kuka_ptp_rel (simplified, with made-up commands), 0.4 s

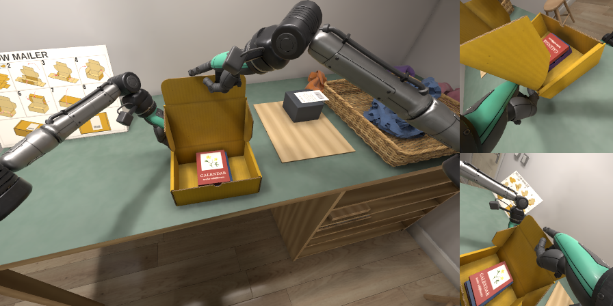R joints 76 33 -60 103 62 -65 20, 535 21 1081, 15 16 -98, 69 69 22, 0, tips 30 83 85, 26 141 101, 5 40 64, -10 38 59, -15 30 75. L joints 68 32 -60 59 85 -79 -63, 585 199 876, -3 21 -98, -13 97 22, 0, tips 31 -80 85, 27 -143 98, 5 -40 64, -10 -38 58, -13 -30 80. Torso joints 283. Base. Head 0 41. Camera 122 0 1338, 69 0 -72, 0 -100 0

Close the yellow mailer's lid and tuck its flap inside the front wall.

R: PTP_REL {A1 -2.18, A2 6.12, A3 -1.13, A4 12.62, A5 -1.13, A6 -2.71, A7 6.63}
R: SET_index({index_x 0.8, index_y 3.5, index_z -3.9})
L: PTP_REL {A1 0.07, A2 -0.20, A3 0.00, A4 -0.51, A5 0.04, A6 -0.03, A7 -0.29}
L: SET_thumb({thumb_x 0.8, thumb_y -3.8, thumb_z -6.8})
L: SET_index({index_x 0.0, index_y 2.1, index_z 1.9})
